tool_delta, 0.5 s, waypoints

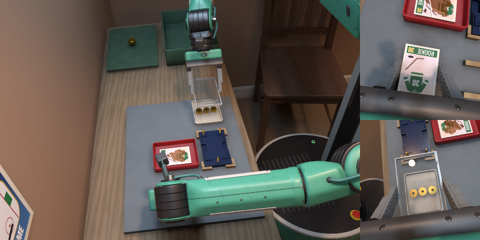R 41 693 829, 5 81 -59, -100 -1 -10, 77. L -63 766 493, -6 81 58, 100 1 10, 63. Camera 1603, -4 70 71, 100 6 0

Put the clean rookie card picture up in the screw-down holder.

R500500500500500500493 L533513480500500500497
